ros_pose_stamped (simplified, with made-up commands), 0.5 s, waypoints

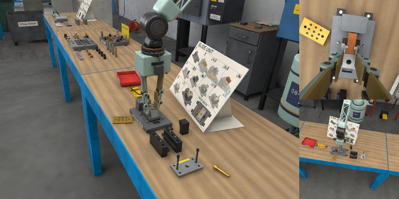R 910 -145 70, 0 -1 -100, -100 1 0, 32. Camera 1316 643 580, -40 -79 -47, -90 44 1
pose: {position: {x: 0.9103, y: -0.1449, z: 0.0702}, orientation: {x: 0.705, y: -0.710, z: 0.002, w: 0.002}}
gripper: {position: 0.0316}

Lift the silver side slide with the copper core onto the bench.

pose: {position: {x: 0.8992, y: -0.1075, z: 0.1246}, orientation: {x: 0.705, y: -0.710, z: 0.003, w: 0.002}}
gripper: {position: 0.0004}
